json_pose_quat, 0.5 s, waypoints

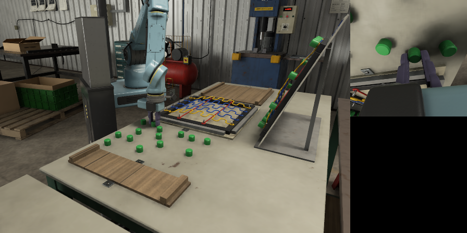R -23 -446 14, 0 0 -100, -51 86 0, 21. Base. Camera -365 -1263 375, 43 83 -36, 89 -46 0
{"arm": {"position": [-0.023, -0.446, 0.014], "rotation": [0.001, -0.266, 0.964, 0.000], "gripper": 0.021}, "base": [0.000, 0.000, 0.000]}

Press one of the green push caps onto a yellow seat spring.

{"arm": {"position": [0.009, -0.414, 0.070], "gripper": 0.000}}
